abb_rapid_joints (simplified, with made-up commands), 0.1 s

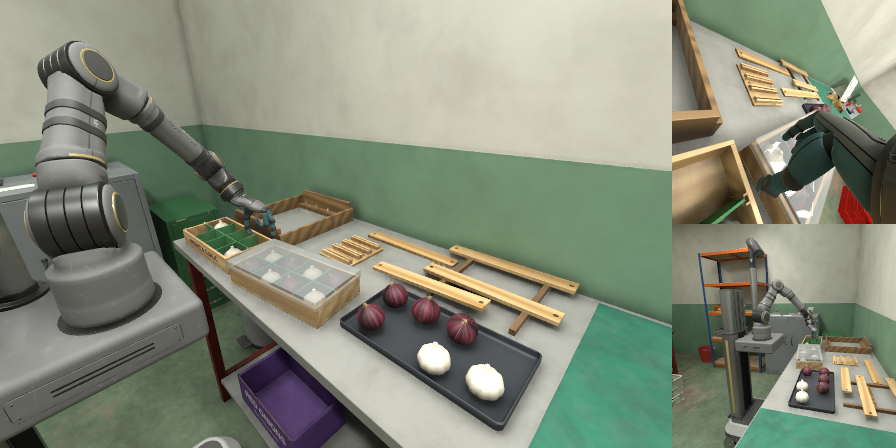R joints -71 32 -37 114 -29 47 118, 424 135 859, 4 -4 -100, 50 -86 6, 41, tips 13 3 105, 13 75 106, 5 37 62. Torso joints 521. Base. Camera 43 -596 1204, 62 69 -38, 73 -68 -4
MoveAbsJ [-70.5,32.3,-37.3,114.2,-29.0,47.5,118.4], v10, fine, tool0;
g_MoveTo 40.7;
Set_thumb [12.8,2.7,104.5];
Set_index [12.8,75.5,105.6];
Set_middle [5.1,36.5,61.6];
Set_torso [521.4];
Set_base [0.0,0.0,0.0];

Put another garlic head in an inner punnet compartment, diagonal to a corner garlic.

MoveAbsJ [-60.5,36.7,-38.1,108.0,-24.1,49.0,115.2], v400, fine, tool0;
g_MoveTo 40.8;
Set_thumb [12.2,2.4,104.5];
Set_index [13.1,75.5,105.5];
Set_middle [5.2,36.4,62.1];
